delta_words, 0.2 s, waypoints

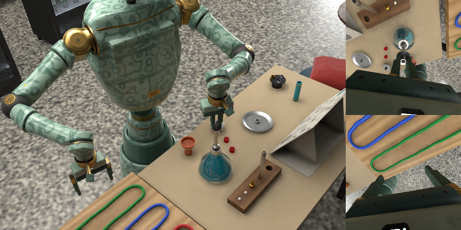R -335 1000 771, 0 100 0, -86 0 -52, 110. L 109 935 978, 0 100 1, -98 0 -20, 15. Base. Camera 1213, -4 67 74, 100 6 0

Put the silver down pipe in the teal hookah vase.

R right 0 L down 16 tipaway 0 close 15
